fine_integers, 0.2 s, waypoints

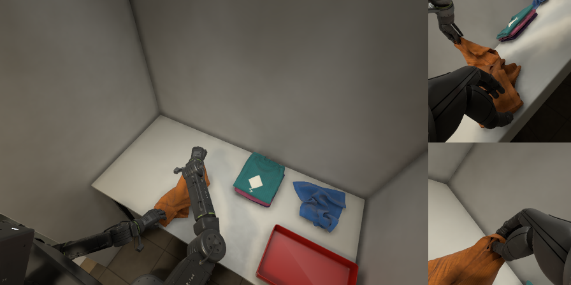R 704 45 183, 37 17 -92, 83 38 40, 0, tips 14 37 102, 18 49 106, 4 48 106, -11 41 102, -23 43 92. L 395 63 38, 29 -7 -95, -92 24 -30, 33, tips 12 -16 104, 18 -62 106, 3 -62 105, -11 -62 102, -23 -64 92. Base. Camera 202 -333 1069, 54 31 -78, 48 -88 -1
70410,4454,18262,15543,24164,5060,0,1357,3746,10207,1757,4916,10594,365,4848,10559,-1101,4142,10215,-2348,4318,9198,39537,6338,3791,-17964,23222,-3538,3318,1191,-1620,10384,1833,-6200,10583,321,-6196,10487,-1073,-6214,10242,-2312,-6400,9160,0,0,0

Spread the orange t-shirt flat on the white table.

70419,4468,18264,15539,24163,5050,0,1483,5251,9503,1718,3621,10044,370,4182,10218,-1098,4215,10207,-2343,4313,9198,39593,6182,1731,-17895,23125,-3657,3303,1254,-1625,10439,1740,-6178,10488,297,-6185,10532,-1070,-6224,10239,-2285,-6420,9157,1,1,1
